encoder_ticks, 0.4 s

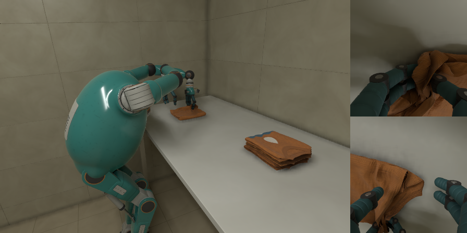R joints 128 -8 -68 50 84 -97 -23, 416 253 82, 8 -5 -100, -28 96 -7, 79, tips 0 -48 145, 12 48 147, -12 48 147. L joints 109 69 -84 85 -72 78 -49, 565 234 24, -8 -17 -98, 7 -98 16, 6, tips 0 32 144, 12 9 142, -12 9 142. Torso joints 374. Base. Camera -101 -1062 490, 36 87 -34, 92 -40 -5
3503,1961,1277,2612,2999,942,1787,79,0,-48,145,12,48,147,-12,48,147,3286,2836,1096,3017,1227,2930,1495,6,0,32,144,12,9,142,-12,9,142,374,0,0,2048

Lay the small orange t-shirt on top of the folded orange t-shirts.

3490,1934,1285,2528,3001,944,1844,83,0,-50,145,12,50,147,-12,50,147,3295,2796,1098,2934,1269,3006,1457,0,0,12,138,12,18,136,-12,19,136,374,0,0,2048
